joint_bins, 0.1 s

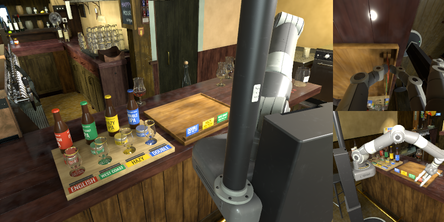R joints 49 56 23 71 -35 91 108, 559 -298 66, -20 35 -92, -95 -29 9, 0, tips 0 -11 175, 30 116 164, 0 9 178, -30 121 160. Torso joints 986. Base. Camera -376 403 622, 85 -25 -46, -29 -95 -4

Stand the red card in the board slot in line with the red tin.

128 127 128 128 128 129 128 0 128 128 128 128 127 129 128 128 128 128 125 130 128 128 128 128
